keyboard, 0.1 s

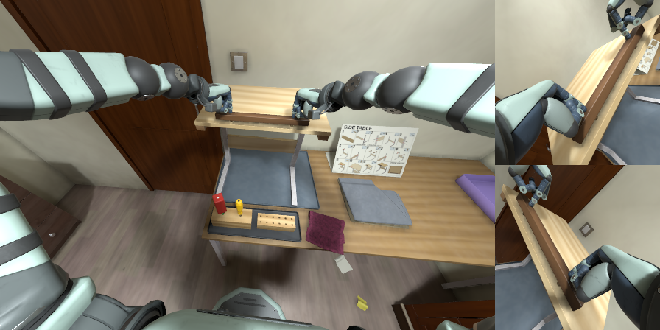R 146 275 455, -21 94 28, -34 -34 88, 0, tips 18 37 68, 14 40 105, 5 36 63, -8 34 55. L -58 275 481, 26 94 23, -51 33 -79, 0, tips 18 -37 67, 14 -41 105, 5 -36 62, -9 -34 56. Base. Head 6 48. Camera 819, 0 74 67, 100 0 0

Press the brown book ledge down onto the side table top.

R> f3 L> f3 w1
